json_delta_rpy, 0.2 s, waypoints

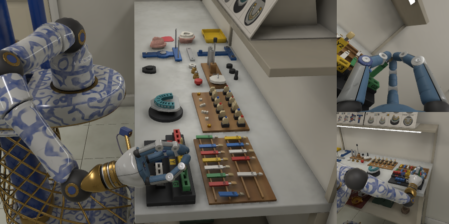R 370 -510 117, 94 -3 34, -16 -91 37, 6, tips 0 -12 147, 7 4 145, -11 6 147. Base. Camera 285 -1126 596, 8 85 -52, 100 -8 0

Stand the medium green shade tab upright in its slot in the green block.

{"arm": {"position": {"x": 0.1, "y": 0.3, "z": -2.6}, "rotation": {"roll": 0.4, "pitch": 0.3, "yaw": -0.7}, "grip": 0.00, "thumb": {"thumb_x": 0.0, "thumb_y": 2.7, "thumb_z": -1.1}, "index": {"index_x": 0.0, "index_y": -0.1, "index_z": 0.0}, "middle": {"middle_x": 2.5, "middle_y": -3.5, "middle_z": -1.8}}}
